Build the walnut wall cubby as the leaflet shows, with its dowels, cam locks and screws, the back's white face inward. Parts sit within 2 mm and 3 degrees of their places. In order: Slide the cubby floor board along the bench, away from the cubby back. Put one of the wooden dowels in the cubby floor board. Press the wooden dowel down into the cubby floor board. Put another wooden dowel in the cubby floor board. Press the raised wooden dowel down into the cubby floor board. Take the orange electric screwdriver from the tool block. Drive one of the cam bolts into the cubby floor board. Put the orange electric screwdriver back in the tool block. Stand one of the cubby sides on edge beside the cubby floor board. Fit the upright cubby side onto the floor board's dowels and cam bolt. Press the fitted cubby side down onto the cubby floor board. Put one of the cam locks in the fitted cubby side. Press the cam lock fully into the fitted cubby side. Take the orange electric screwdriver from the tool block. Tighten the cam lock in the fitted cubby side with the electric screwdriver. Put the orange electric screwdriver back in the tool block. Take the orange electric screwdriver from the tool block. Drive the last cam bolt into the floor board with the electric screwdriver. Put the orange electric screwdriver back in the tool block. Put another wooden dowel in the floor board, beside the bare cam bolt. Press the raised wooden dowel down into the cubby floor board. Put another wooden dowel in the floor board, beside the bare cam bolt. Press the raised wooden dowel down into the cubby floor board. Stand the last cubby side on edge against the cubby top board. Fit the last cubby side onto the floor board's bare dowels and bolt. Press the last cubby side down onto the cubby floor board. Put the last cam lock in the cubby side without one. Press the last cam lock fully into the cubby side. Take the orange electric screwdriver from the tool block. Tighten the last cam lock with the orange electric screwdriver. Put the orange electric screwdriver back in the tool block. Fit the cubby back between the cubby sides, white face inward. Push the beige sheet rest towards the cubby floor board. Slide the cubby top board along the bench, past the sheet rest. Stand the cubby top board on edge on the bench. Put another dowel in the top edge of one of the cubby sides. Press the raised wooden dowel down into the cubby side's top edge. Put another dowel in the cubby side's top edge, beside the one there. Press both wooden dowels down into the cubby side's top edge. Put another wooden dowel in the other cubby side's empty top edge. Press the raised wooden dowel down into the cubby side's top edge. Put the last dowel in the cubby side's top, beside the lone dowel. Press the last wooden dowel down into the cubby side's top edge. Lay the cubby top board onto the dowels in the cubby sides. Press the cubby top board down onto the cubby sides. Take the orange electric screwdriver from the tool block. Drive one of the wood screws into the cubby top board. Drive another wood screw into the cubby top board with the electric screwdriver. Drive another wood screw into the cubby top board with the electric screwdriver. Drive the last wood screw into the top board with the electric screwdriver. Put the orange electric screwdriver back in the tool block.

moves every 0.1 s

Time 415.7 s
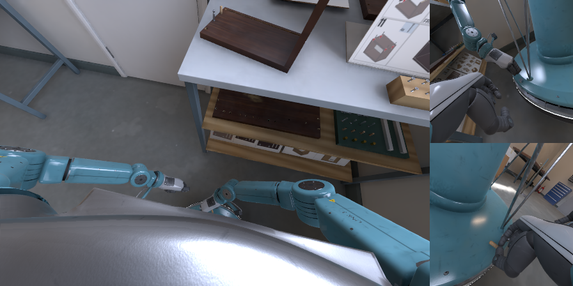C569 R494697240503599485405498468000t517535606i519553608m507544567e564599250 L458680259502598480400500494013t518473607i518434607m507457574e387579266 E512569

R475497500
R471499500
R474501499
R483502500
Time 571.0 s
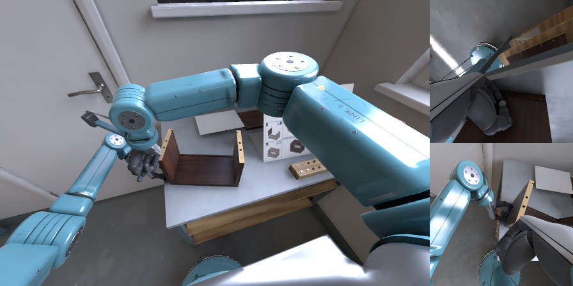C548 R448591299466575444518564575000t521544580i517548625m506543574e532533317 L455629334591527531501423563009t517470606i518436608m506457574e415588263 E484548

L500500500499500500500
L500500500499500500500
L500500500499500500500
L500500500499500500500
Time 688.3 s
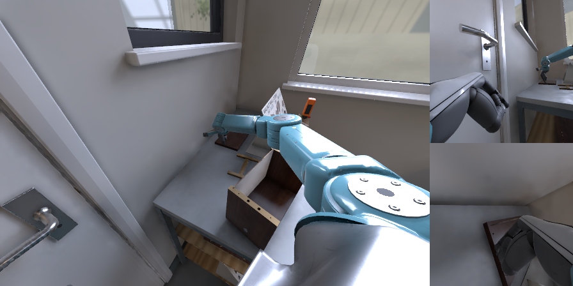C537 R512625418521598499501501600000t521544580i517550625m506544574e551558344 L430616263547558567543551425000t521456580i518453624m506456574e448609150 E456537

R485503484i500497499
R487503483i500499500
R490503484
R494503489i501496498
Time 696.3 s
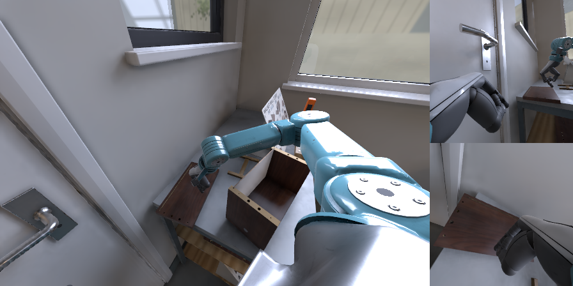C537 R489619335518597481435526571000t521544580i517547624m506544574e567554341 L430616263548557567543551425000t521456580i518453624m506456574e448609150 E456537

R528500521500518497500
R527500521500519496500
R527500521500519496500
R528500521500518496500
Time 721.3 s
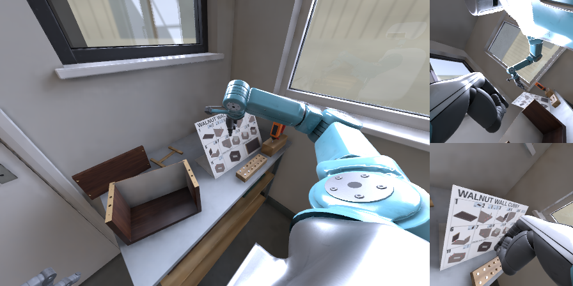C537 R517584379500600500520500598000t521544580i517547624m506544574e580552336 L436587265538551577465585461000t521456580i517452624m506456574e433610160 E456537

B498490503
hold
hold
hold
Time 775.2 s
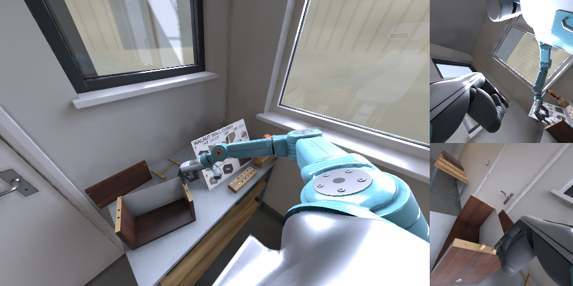C537 R467630352472596493404472503000t521544580i517553626m506544574e568567339 L416575257538551577465585461000t521456580i517452624m506456574e425609169 E456537

R502488496i497513503
R505486488i499504501
R509492480i501494499
R508501483i502490498
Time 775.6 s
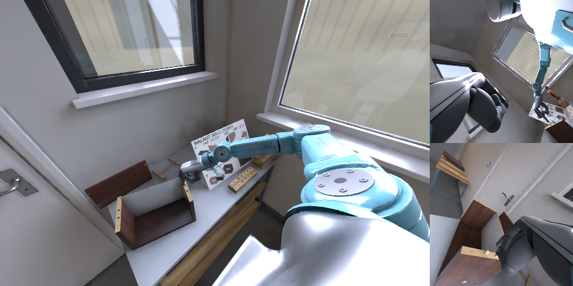C537 R469626348473596493404473503000t521544580i515560627m506544574e572564339 L416575257538551577465585461000t521456580i517452624m506456574e425609169 E456537

R505506489i501492498
Ri501493498
hold
hold
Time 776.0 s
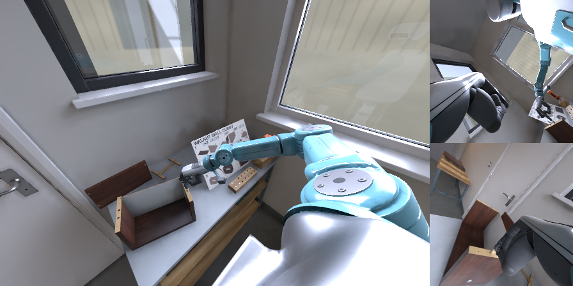C537 R471627345473596493404473503000t521544580i517549625m506544574e573564338 L416575257538551577465585461000t521456580i517452624m506456574e425609169 E456537

hold
Ri500499500
R500501500
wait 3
R500504500
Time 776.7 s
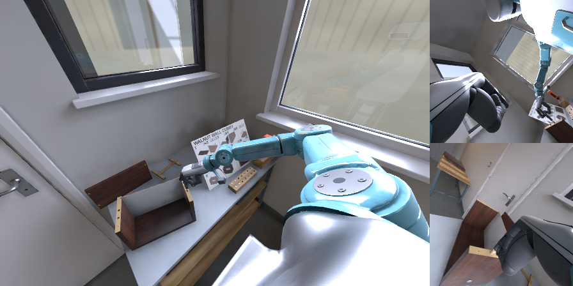C537 R471627345473596493404473503000t521544580i517547624m506544574e573564338 L416575257539551577465585461000t521456580i517452624m506456574e425609169 E456537

R500508499
R500509499
R500509500
R501512500
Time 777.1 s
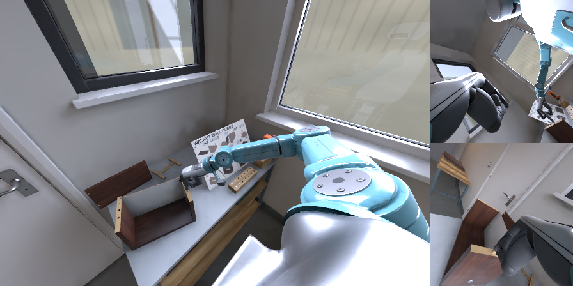C537 R470629345472596493404472503000t521544580i517546624m506544574e573565338 L416575257538551577465585461000t521456580i517452624m506456574e425609169 E456537

R501515500i500502501
R502519500
R503522499i499504501
R504525499i499505502
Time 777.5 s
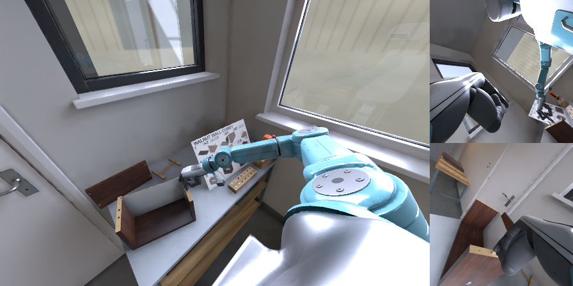C537 R469630346470595494405470503000t521544580i518544623m506544574e572566339 L415575258538551577465585461000t521456580i517452624m506456574e425609170 E456537

R504527499i499507503
R505526499
Ri498509503
R505525498i498508503
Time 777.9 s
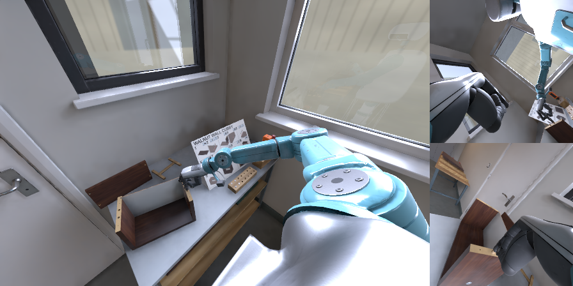C537 R469630346470595494405470503000t521544580i518544623m506544574e572566339 L415575258538551577465585461000t521456580i517452624m506456574e425609170 E456537

hold
Ri498510503
Ri498511504
Ri498512504
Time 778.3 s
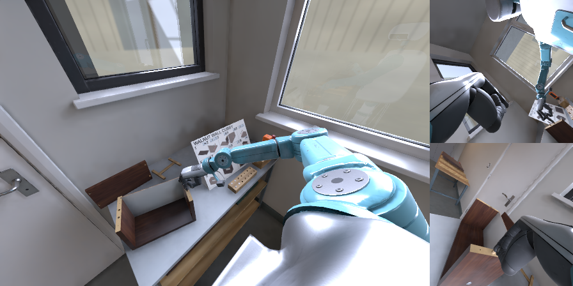C537 R469630346470595494405470503000t521544580i518544623m506544574e572566339 L415575258538551577465585461000t521456580i517452624m506456574e425609170 E456537

hold
Ri498512503
hold
Ri498512503
hold
Ri498512503
R503524499
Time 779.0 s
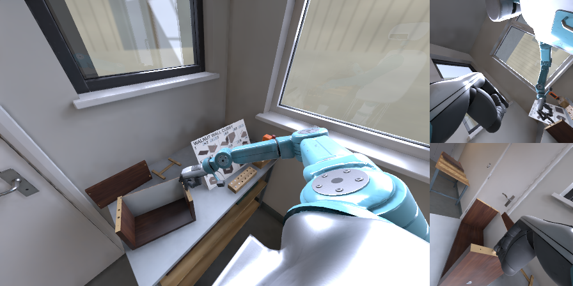C537 R469630346470595494405470503000t521544580i518545624m506544574e572566339 L415575258538551577465585461000t521456580i517452624m506456574e425609170 E456537

R503518499i498513503
R503510499
R503500499i497513503
R501490499i498513503e502490502
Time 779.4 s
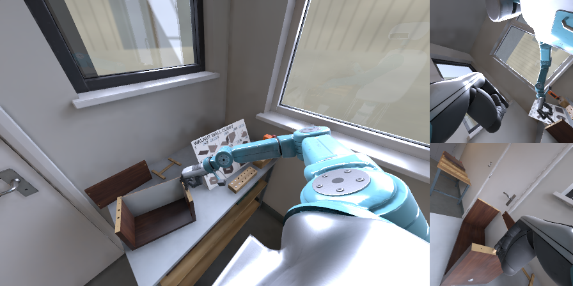C537 R471629344473596493404473503000t521544580i517552626m506544574e573565338 L416575257539551577465585461000t521456580i517452624m506456574e425609169 E456537

R500484500
R500483500i500499500
R500491499i501494498
Ri501493498
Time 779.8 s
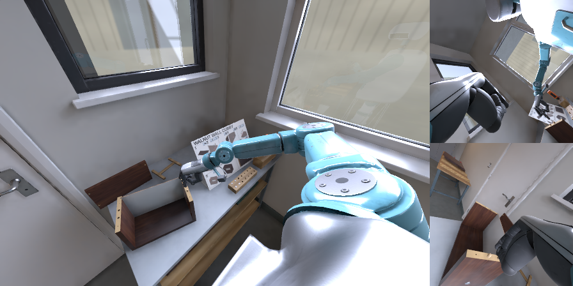C537 R471624345473596493404473503000t521544580i517551625m506544574e574562338 L416575257538551577465585461000t521456580i517452624m506456574e425609169 E456537

hold
R500500500i500497499
Ri500499500
hold
Rt500500502i500503501
Rt499498518i498517504
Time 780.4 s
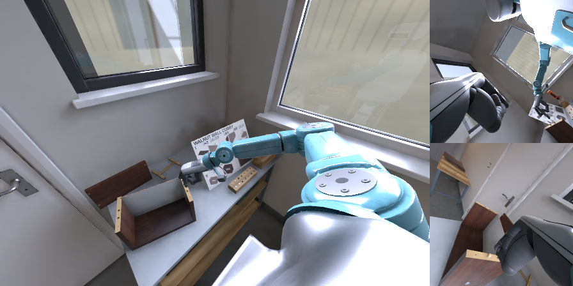C537 R471624345473596493404473503000t521544582i517550625m506544574e574562338 L416575257538551577465585461000t521456580i517452624m506456574e425609169 E456537

Rt496481538i497537503
Rt495458540i498548499
Rt495448524i500541496
Rt498463506
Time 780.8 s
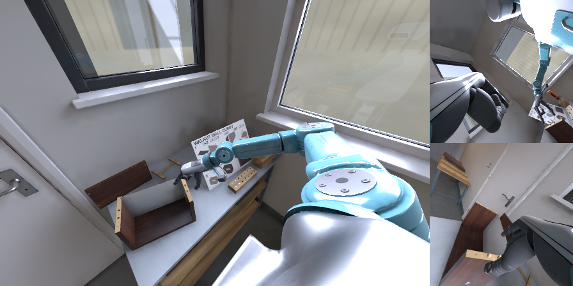C537 R471624345473596493404473503058t516499626i515600625m506544574e574562338 L416575257539551577465585461000t521456580i517452624m506456574e425609169 E456537

Rt499481498
hold
hold
hold
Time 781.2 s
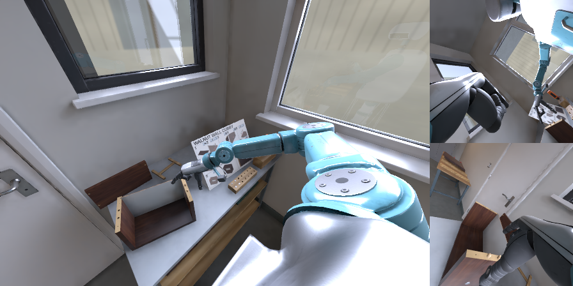C537 R471624345473596493404473503071t515488623i515606623m506544574e574562338 L416575257539551577465585461000t521456580i517452624m506456574e425609169 E456537

hold
R508502505500502499500t500506501i500491502
R517504511500505498500t500512501i500485502
R529508518500508497500t500515501i500483501
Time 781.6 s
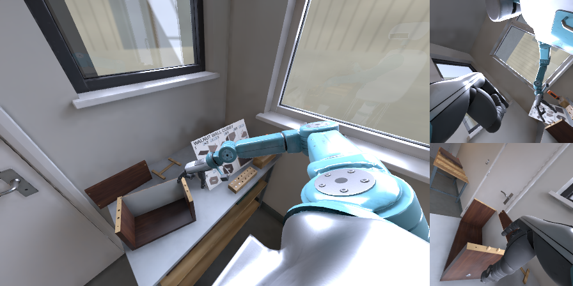C537 R475625348474596494404474507057t515497624i515594625m506544574e576560338 L416575257539551577465585461000t521456580i517452624m506456574e425609169 E456537

R537510522500510496500t500512500i500487500
R542511526499511495500t500512500i500488500
R543512527499511495500t500513500i500487500
R544512528500512495500t500512500i500488500
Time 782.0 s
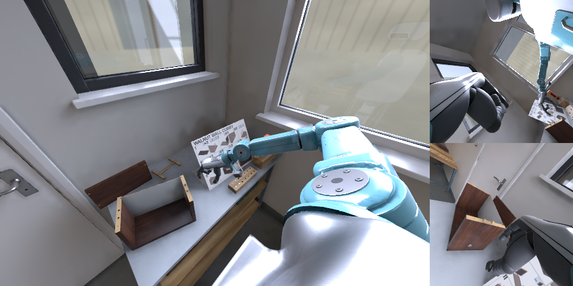C537 R493630359480598497405481523033t515513625i515577625m506544574e584555334 L416575257539551577465585461000t521456580i517452624m506456574e425609169 E456537

R544512527500512495500t500511500i500488500
R544512527499512495500t500509500i500488500
R544512528499512495500t500509500i500493500
R544513528500512494500t500510500i500495500
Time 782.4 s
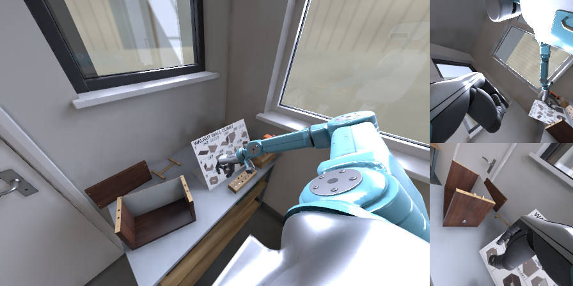C537 R512635370486599499409488540015t515524625i516565625m506544574e590550331 L416575257539551577465585461000t521456580i517452624m506456574e425609169 E456537

R544514527500512494500t500504499i500494499
R544516527500512495500t501519494i503478492m500500497
R543519527500511495500t500503500i500499500m499500500
R541523526499511495500t501512497i501492497m500500499
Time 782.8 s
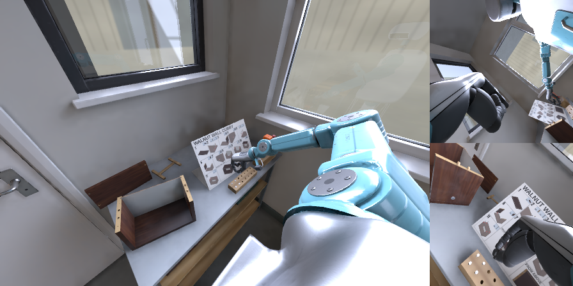C537 R528641381493600500415494553000t516537622i517551622m506544573e591549330 L416575257538551577465585461000t521456580i517452624m506456574e425609169 E456537

R539526524499510496500t499493503i498511504m500500501
R536528522500510496500t500495501m500500501
R532528520500509496500t499494502
R522526513500506497500
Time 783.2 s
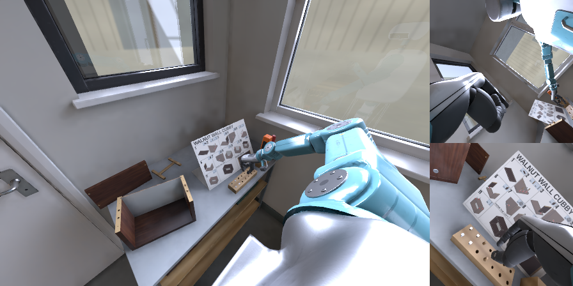C537 R544654391499600499424500565006t515532624i515561626m506544574e589556331 L416575257538551577465585461000t521456580i517452624m506456574e425609169 E456537

R512524506
R504518502501501499500
R501511501
hold
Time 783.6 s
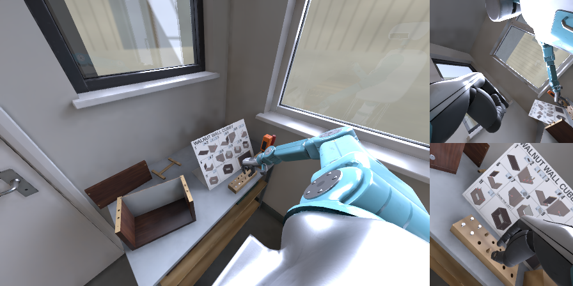C537 R546660392500600500425500566006t515531624i515562626m506544575e586562331 L416575257538551577465585461000t521456580i517452624m506456574e425609169 E456537

R500501500
hold
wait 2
R499505499
R497510497500501500500
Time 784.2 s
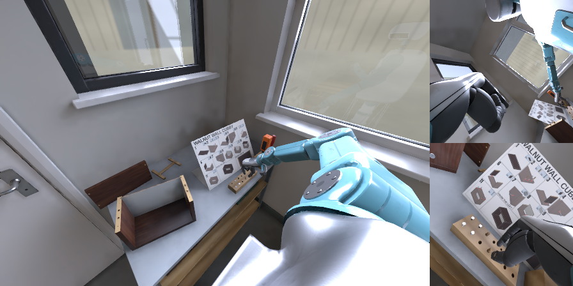C537 R546662392500600500425500566006t515531624i515562626m506544575e586563331 L416575257538551577465585461000t521456580i517452624m506456574e425609169 E456537

R497512497
R499511498
R500509500
R500508500e499511497
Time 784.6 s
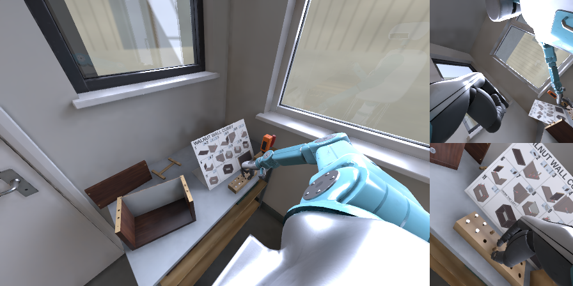C537 R545666391500600500426500567006t515531624i515562626m506544575e585567330 L416575257539551577465585461000t521456580i517452624m506456574e425609169 E456537

hold
R500502499
hold
hold
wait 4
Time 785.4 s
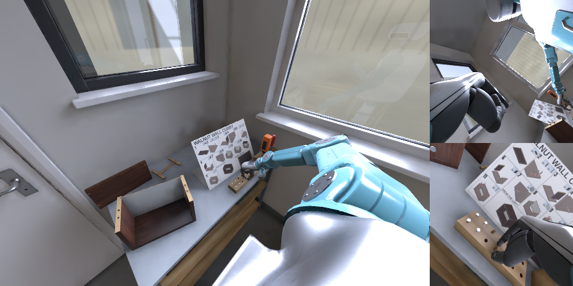C537 R545666391500600500426500567006t515531624i515562626m506544575e585568330 L416575257538551577465585461000t521456580i517452624m506456574e425609169 E456537

Ri500501500
hold
hold
Rt500505500i500495500
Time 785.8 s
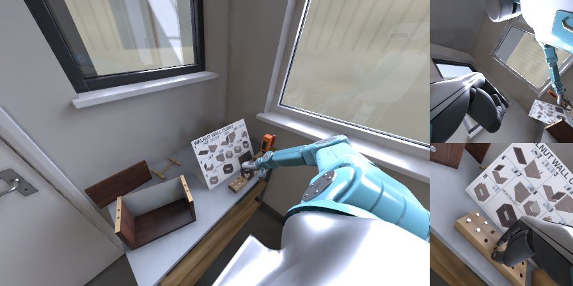C537 R545666391500600500426500567006t515532624i515562626m506544575e585568330 L416575257539551577465585461000t521456580i517452624m506456574e425609169 E456537

hold
Rt501505500i501494500
Rt500505500i501494500
Rt500505500
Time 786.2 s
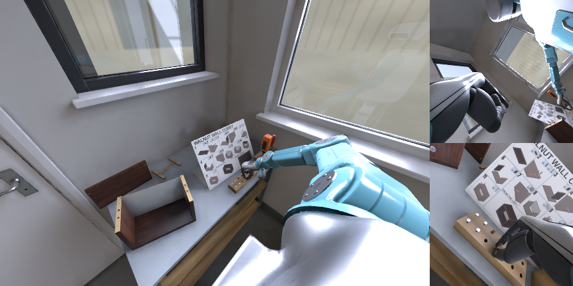C537 R545666391500600500426500567000t515537625i516557627m506544574e585568330 L416575257539551577465585461000t521456580i517452624m506456574e425609169 E456537

Rt500503499i500495498m500500499
Rt501508497i501491496m500500497
Rt501512495i502488495
Rm500500497
